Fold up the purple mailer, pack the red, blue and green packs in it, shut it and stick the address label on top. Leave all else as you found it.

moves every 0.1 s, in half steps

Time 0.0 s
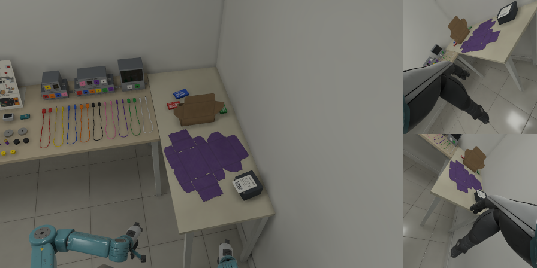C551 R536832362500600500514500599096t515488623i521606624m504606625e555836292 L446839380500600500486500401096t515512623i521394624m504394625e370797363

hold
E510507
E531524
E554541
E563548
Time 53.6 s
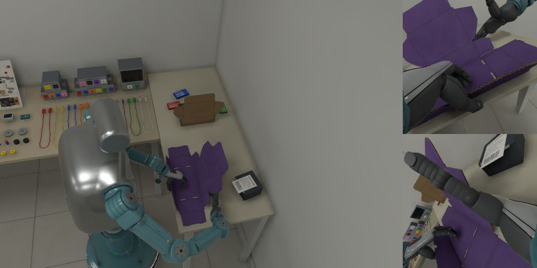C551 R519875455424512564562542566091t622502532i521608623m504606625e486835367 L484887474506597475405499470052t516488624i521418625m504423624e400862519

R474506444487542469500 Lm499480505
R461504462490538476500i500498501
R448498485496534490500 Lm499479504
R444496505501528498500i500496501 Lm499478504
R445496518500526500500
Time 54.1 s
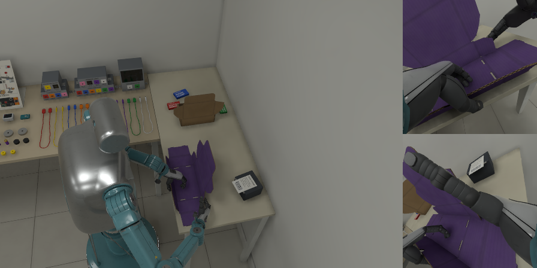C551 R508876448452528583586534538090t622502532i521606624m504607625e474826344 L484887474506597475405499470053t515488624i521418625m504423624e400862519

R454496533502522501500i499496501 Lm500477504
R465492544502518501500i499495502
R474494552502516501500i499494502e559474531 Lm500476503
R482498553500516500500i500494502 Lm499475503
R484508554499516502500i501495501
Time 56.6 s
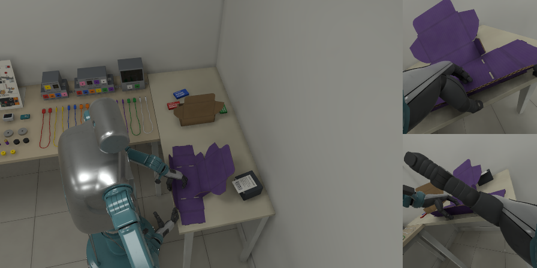C551 R469883435473530592596499529090t622502532i521608623m504606626e467821336 L484887474507597476405499469058t515488624i521418625m504411624e400862519

R548500550499484502500i501495502e535510525 Lm500489502
R549500549499484502500i501493502
R534500553499484502500i499491503 Lm499504503
R514502560497484501500i496489503 Lm499510504
R495504563497484503500i493488504 Lm500514504
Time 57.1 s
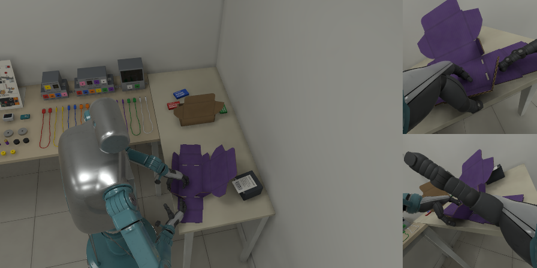C551 R479882446463529588592499539089t622502532i523605624m504606626e474825342 L485887474509597476405501469068t515488624i521418625m504393624e399863519

R495500559499488502500i495494501 Lm499518504
R486502550500490500500i498499500 L493530497m499521503
R484502534i501505498 Lm499524502
R502498494499500502500i504508498m500499500 Lm499506501
R529494456499506502500i507507498 Lm500508500
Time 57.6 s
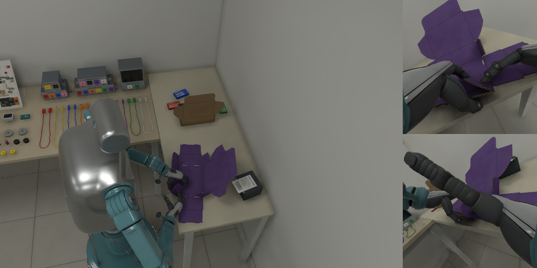C551 R476882457456529585589500546088t622502532i519602625m504607625e475829347 L485887475509597476405502469066t515488624i521418625m505396625e400863519

R545492432500508500500i503502500m500498500 Lm499512500
R553490431499510502500i501501500m500499500 Lm499515501
R566488451496510509500i498500500m500501500 Lm499516502
R578488478492510518500i499501500m500501500 Lm499517502
R595486507487508527500
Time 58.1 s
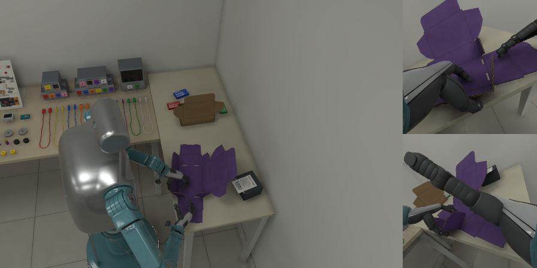C551 R491880444462529588592507538089t622502532i521605625m504606625e477818341 L485888475509597476405501470067t515488624i521418625m505395623e400863519

R604486526484506534500
R608484536484506539500
R601486533485508535500
R566490519489506521500
Lt500496500i500503500m499506503
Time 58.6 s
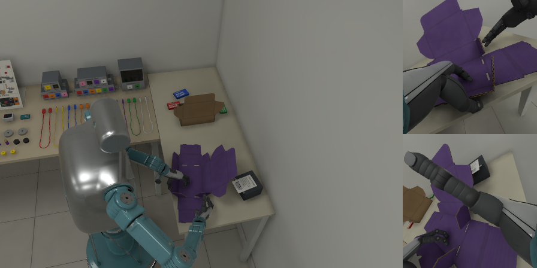C551 R515876450458529586588537531089t622502532i521604625m504606625e491810351 L485888475508597476405501470066t515488624i521418625m505396623e400863519

R504498500499502502500 Lt501485499i500510499m499510503
Lt501474496i500517498m499515503
R502500501 Lt502474494i500516497m499519502
Lt501483496i500512498m499520502
Lt500498500i500504500
